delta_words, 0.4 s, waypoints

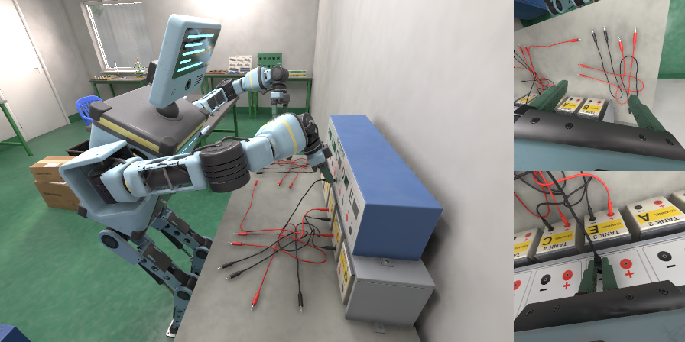R 234 430 676, 52 85 -7, 14 0 99, 11. L 106 374 1147, 0 94 -34, 50 30 82, 110. Base. Camera 1444, -1 51 86, 100 3 0

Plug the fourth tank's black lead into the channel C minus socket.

R right 20 down 1 near 4 tipright 1 close 11 L right 2 down 1 tipaway 0 B500500500
